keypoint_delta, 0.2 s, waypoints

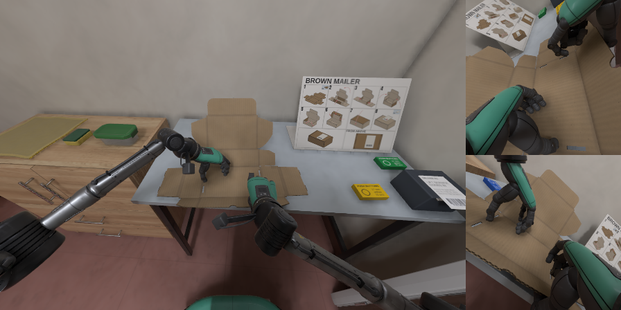R 61 440 270, 1 94 33, 0 -33 94, 32, tips 16 14 108, 16 78 108, 6 44 74, -10 40 66, -22 39 60. L -66 450 363, 0 100 1, -90 0 -43, 61, tips 16 -8 125, 21 -85 125, 4 -84 125, -12 -86 122, -27 -85 110. Base. Head 0 34. Camera 467, 0 69 72, 100 0 0

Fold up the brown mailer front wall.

R500474531498499501498503493t500502498i500501500m500500501r500500500l500500500 L498514500504500500496501495t499497500i500500500m500496501r500500500l499497499 B500500500
